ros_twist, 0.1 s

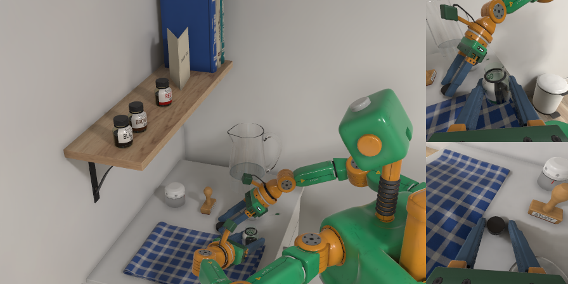R 460 215 15, 31 71 -63, 91 -42 -2, 43. L 313 199 63, 47 -83 -31, -87 -49 -2, 42. Camera -731 783 1021, 80 -36 -49, -43 -90 -2

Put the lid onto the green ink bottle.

right_twist: {linear: {x: -0.002, y: 0.001, z: -0.003}, angular: {x: 0.00, y: 0.00, z: 0.00}}
right_gripper: {position: 0.043}
left_twist: {linear: {x: 0.000, y: 0.000, z: 0.000}, angular: {x: 0.00, y: 0.00, z: 0.00}}
left_gripper: {position: 0.033}
